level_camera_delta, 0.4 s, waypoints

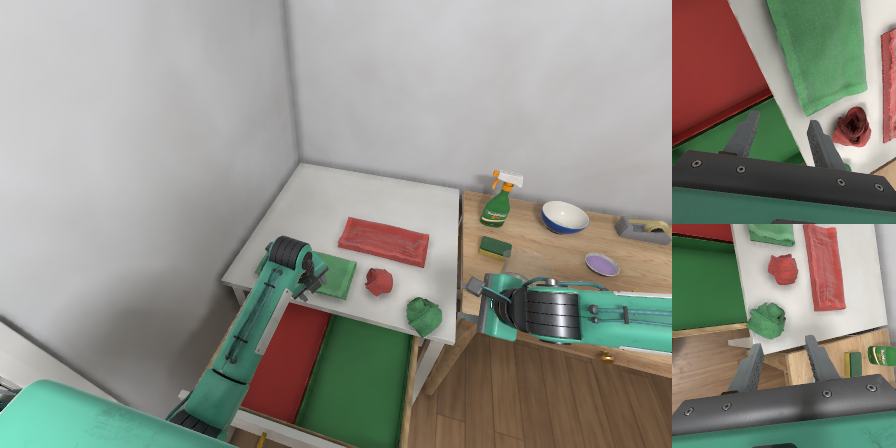R 278 588 368, -22 78 58, 24 -54 81, 50. L -62 714 488, 17 95 25, 74 -29 61, 58. Base. Head 16 44. Camera 1586, 0 70 72, 100 0 0

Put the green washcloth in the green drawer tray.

R500500500 L488499561493550514500 B500500500 E501500
